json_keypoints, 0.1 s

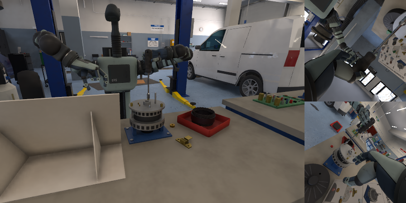R 551 -139 242, 3 21 -98, 11 97 22, 53, tips 13 7 104, 20 72 105, 6 72 106, -8 34 55. L 500 92 335, 73 -68 -10, 69 72 6, 26, tips 15 -17 105, 19 -55 106, 4 -55 105, -11 -54 103. Base. Camera 1192 -116 384, -90 30 -33, 31 95 1
{"right": {"points": [546.8, -164.5, 359.3, 546.5, -174.4, 234.3, 554.8, -103.5, 250.0], "thumb": [12.8, 6.6, 104.3], "index": [19.9, 72.3, 105.4], "middle": [5.5, 72.3, 105.6], "ring": [-8.3, 33.9, 55.2]}, "left": {"points": [413.3, 174.0, 347.1, 516.0, 108.8, 336.3, 484.6, 75.8, 333.7], "thumb": [15.4, -16.5, 104.8], "index": [18.6, -54.8, 105.5], "middle": [4.1, -54.7, 105.1], "ring": [-10.9, -53.9, 102.5]}, "base": [0.0, 0.0, 0.000]}

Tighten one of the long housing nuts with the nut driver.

{"right": {"points": [547.8, -164.5, 358.8, 547.3, -174.6, 233.7, 555.7, -103.3, 249.5], "thumb": [12.8, 6.8, 104.3], "index": [19.9, 72.7, 105.4], "middle": [5.1, 72.4, 105.1], "ring": [-8.8, 33.6, 54.5]}, "left": {"points": [420.1, 180.9, 346.3, 511.7, 102.5, 336.1, 489.1, 82.2, 334.3], "thumb": [20.6, -51.9, 90.9], "index": [16.9, -35.1, 97.5], "middle": [4.2, -44.3, 100.7], "ring": [-10.3, -47.3, 100.2]}, "base": [-0.1, -0.1, 0.000]}
